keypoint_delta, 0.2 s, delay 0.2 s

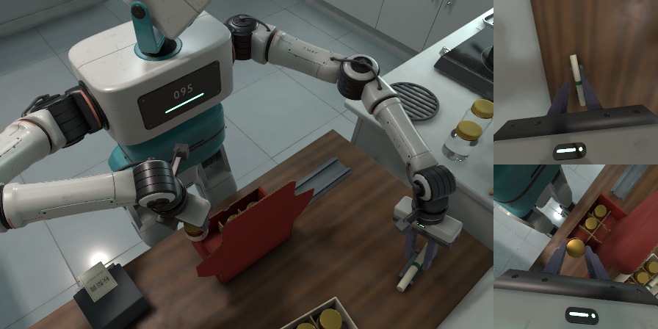R -120 724 422, 10 95 30, 92 3 -39, 46. L 413 860 394, 17 97 -17, -67 24 70, 32. Base. Camera 928, 0 78 62, 100 0 0

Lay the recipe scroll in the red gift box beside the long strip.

R537533542492507470481503502 L500500500 B500500500
